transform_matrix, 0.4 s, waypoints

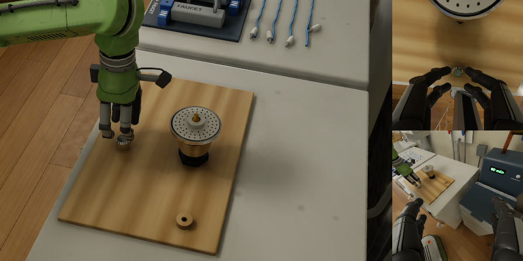R 590 -51 267, 36 70 -61, 85 -52 -10, 126, tips 18 -74 147, 18 74 147, -18 74 147, -18 -74 147. L 466 391 68, 0 0 -100, 41 -91 0, 25, tips 18 21 147, 18 -21 147, -18 -20 147, -18 21 146. Base. Camera 944 -181 807, -34 61 -71, 85 53 5
right matrix: 0.386 0.851 0.356 0.590 0.488 -0.516 0.704 -0.051 0.783 -0.098 -0.615 0.267; gripper: 0.126; thumb: 0.018 -0.074 0.147; index: 0.018 0.074 0.147; middle: -0.018 0.074 0.147; ring: -0.018 -0.074 0.147
left matrix: 0.912 0.410 0.004 0.466 0.410 -0.912 0.002 0.391 0.005 0.000 -1.000 0.068; gripper: 0.025; thumb: 0.018 0.021 0.147; index: 0.018 -0.021 0.147; middle: -0.018 -0.020 0.147; ring: -0.018 0.021 0.146
base: 0.000 0.000 0.000

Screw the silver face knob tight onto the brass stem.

right matrix: 0.385 0.851 0.357 0.590 0.488 -0.516 0.704 -0.050 0.783 -0.097 -0.614 0.267
left matrix: 0.911 0.412 0.004 0.465 0.412 -0.911 0.002 0.391 0.004 0.000 -1.000 0.065; index: 0.018 -0.020 0.146
